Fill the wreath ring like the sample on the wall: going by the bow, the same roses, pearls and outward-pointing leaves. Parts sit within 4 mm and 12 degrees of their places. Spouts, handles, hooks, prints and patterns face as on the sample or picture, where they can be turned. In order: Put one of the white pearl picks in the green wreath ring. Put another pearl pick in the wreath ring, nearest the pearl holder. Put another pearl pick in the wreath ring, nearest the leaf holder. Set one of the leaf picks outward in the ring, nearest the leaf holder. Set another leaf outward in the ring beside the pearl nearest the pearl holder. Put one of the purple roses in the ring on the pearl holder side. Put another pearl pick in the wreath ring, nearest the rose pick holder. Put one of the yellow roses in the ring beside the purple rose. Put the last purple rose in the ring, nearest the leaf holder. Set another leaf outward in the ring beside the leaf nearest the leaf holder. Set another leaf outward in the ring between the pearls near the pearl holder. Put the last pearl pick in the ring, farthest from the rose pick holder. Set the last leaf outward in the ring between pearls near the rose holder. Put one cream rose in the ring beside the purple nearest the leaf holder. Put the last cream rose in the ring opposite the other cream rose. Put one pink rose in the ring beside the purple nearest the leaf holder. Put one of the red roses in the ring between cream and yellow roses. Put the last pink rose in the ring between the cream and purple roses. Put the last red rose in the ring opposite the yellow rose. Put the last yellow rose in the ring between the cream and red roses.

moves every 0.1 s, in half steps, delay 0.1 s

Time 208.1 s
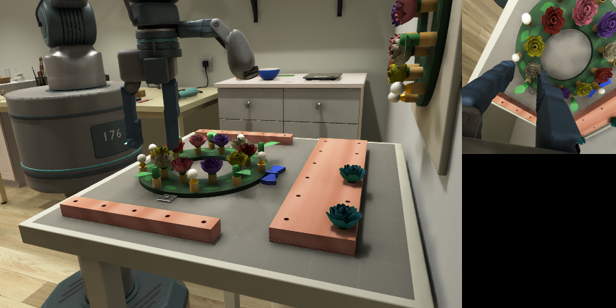C518 R476543386500600500599500511044e434413442

R519500470498476500500
R510500487498488500500
R502504498
R500506502
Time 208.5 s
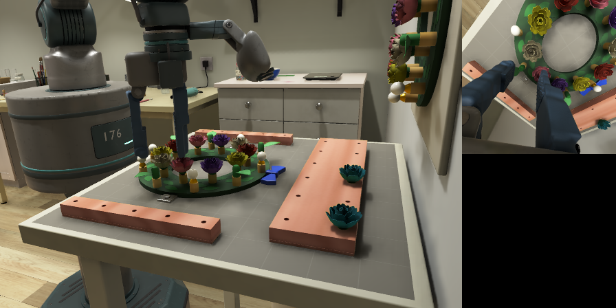C518 R478544382500600500598500522044e435417440

R500508502
R500508502
R500508502
R500510502
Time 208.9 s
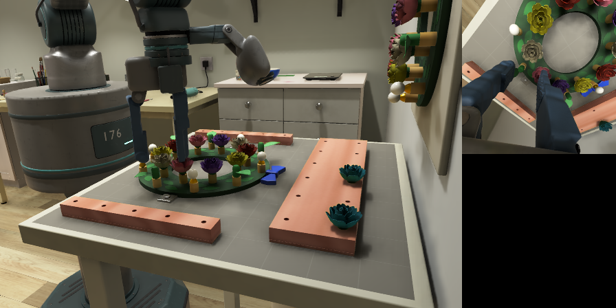C518 R478545382500600500598500522044e436417439

R500512502
R500512502
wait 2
R500500502
R500490502
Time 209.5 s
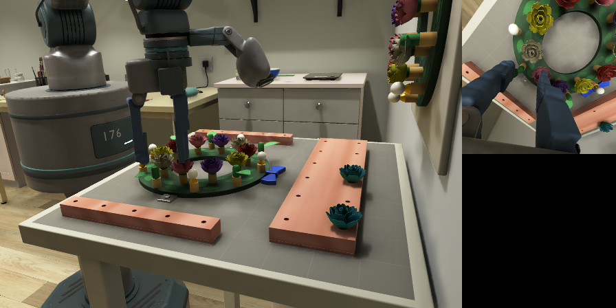C518 R478545382500600500598500522044e436418439

R500474502
R500456508
R510444529
R525442553500500500517
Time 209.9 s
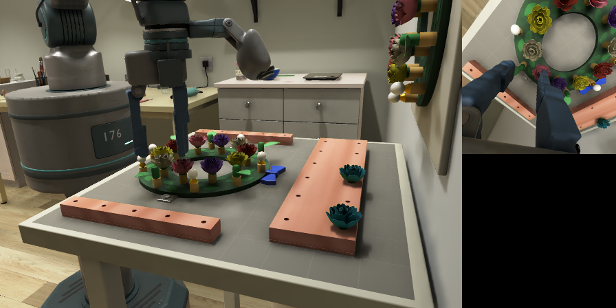C518 R479540382500600500598500522044e434414443

R543444583
R557448607
R562460620
R564472620
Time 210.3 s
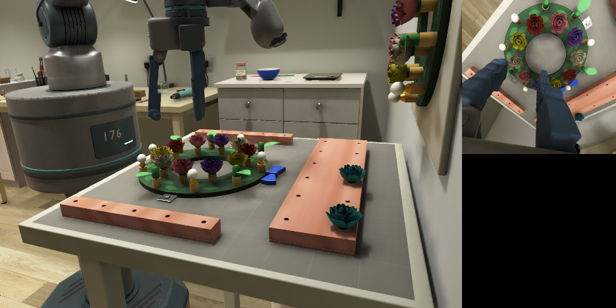C518 R488529400500600499598500522061e436405456

R559486615
R554494606
R543498585
R531498562
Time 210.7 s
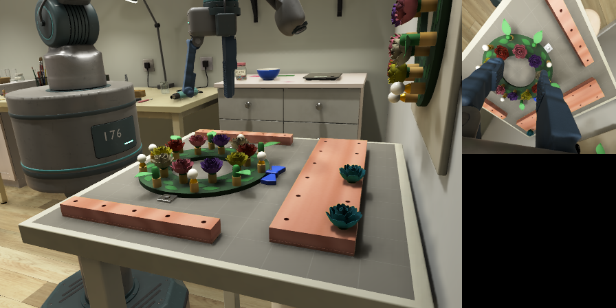C518 R500527423500600499598501522061e440402467

R518498537
R508498518
hold
hold
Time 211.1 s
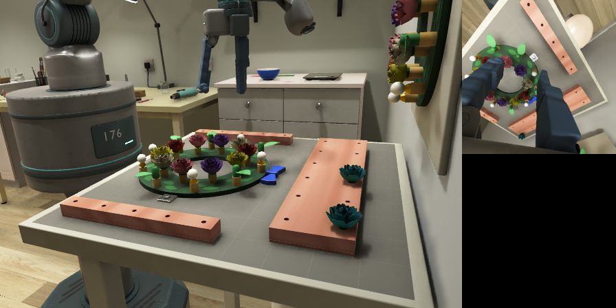C518 R504527430500600500598500522061e441402469

hold
hold
hold
hold
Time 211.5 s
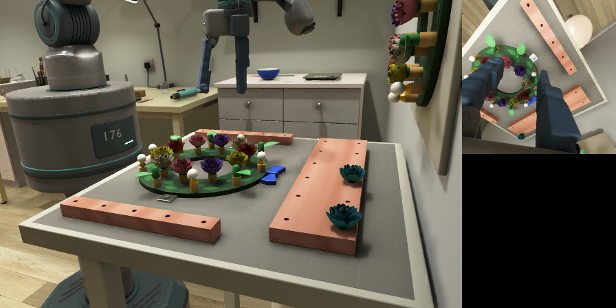C518 R504527430500600500598500522061e441402469

hold
hold
hold
hold
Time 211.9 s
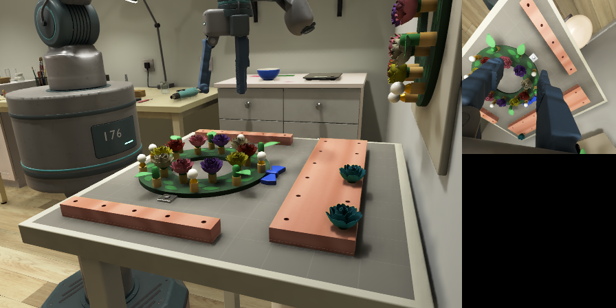C518 R504527430500600500598500522061e441402469

hold
hold
hold
hold
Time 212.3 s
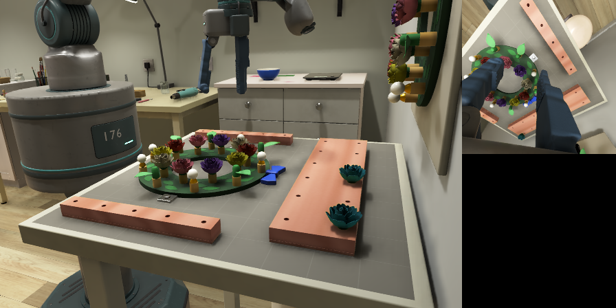C518 R504527430500600500598500522061e441402469

done
